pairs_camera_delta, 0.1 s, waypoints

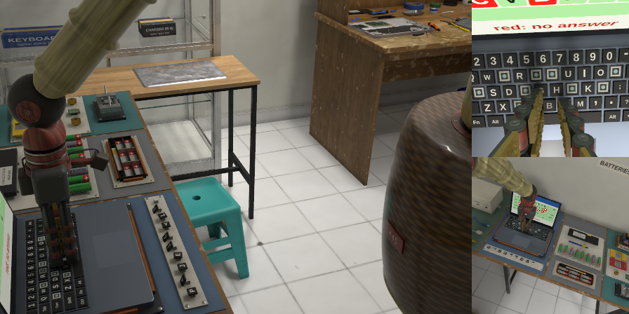R -298 160 943, -1 88 48, -32 -46 83, 17. Base. Camera 628, 1 -88 -47

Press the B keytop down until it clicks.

position x=+0 y=-1 z=-1 rotation rx=-0.4 ry=-0.6 rz=-0.1 grip=-17 | base forward=+0 left=+0 turn_left=+0.0
